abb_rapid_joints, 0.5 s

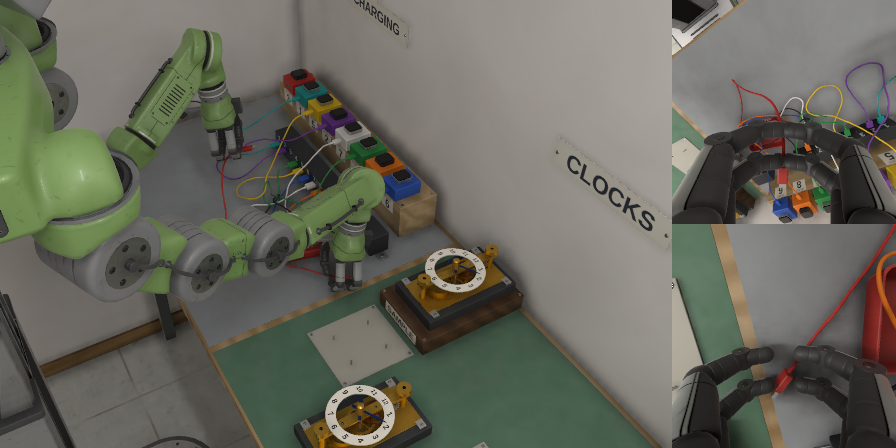R joints -24 45 5 32 150 111 89, 547 39 808, -21 3 -98, 21 98 -1, 18, tips 18 -17 131, 18 17 130, -18 18 130, -18 -18 130. L joints 22 -29 84 66 118 158 -27, 444 315 1006, 12 -7 -99, 49 87 0, 0, tips 19 4 131, 18 -4 131, -18 -7 130, -18 7 130. Torso joints 754. Base. Camera 24 -906 1966, 36 64 -68, 87 -49 -1
T_ROB_R: MoveAbsJ [-23.7,44.6,4.5,32.2,150.2,111.4,89.1], vmax, fine, tool0;
T_ROB_R: g_MoveTo 18.2;
T_ROB_R: Set_thumb [18.1,-17.0,130.7];
T_ROB_R: Set_index [18.4,17.2,130.3];
T_ROB_R: Set_middle [-18.4,17.9,130.4];
T_ROB_R: Set_ring [-18.4,-17.9,130.5];
T_ROB_L: MoveAbsJ [22.0,-28.7,84.4,65.9,118.3,157.9,-26.7], vmax, fine, tool0;
T_ROB_L: g_MoveTo 0.0;
T_ROB_L: Set_thumb [18.8,4.4,130.7];
T_ROB_L: Set_index [18.4,-4.3,131.3];
T_ROB_L: Set_middle [-18.4,-7.4,129.9];
T_ROB_L: Set_ring [-18.4,7.3,129.7];
Set_torso [753.6];
Set_base [0.0,0.0,0.0];

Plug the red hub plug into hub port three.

T_ROB_R: MoveAbsJ [-24.5,47.2,3.2,30.5,151.2,110.5,91.7], vmax, fine, tool0;
T_ROB_R: g_MoveTo 18.3;
T_ROB_R: Set_thumb [18.1,-16.8,131.0];
T_ROB_R: Set_index [18.4,17.1,130.1];
T_ROB_R: Set_middle [-18.4,18.0,130.3];
T_ROB_R: Set_ring [-18.4,-17.9,130.4];
T_ROB_L: MoveAbsJ [22.0,-28.8,84.5,65.9,118.2,157.9,-26.7], vmax, fine, tool0;
T_ROB_L: Set_thumb [18.7,-19.1,109.2];
T_ROB_L: Set_index [18.4,30.7,95.4];
T_ROB_L: Set_middle [-18.4,24.2,99.3];
T_ROB_L: Set_ring [-18.4,-24.1,99.3];
Set_base [0.1,0.1,0.0];
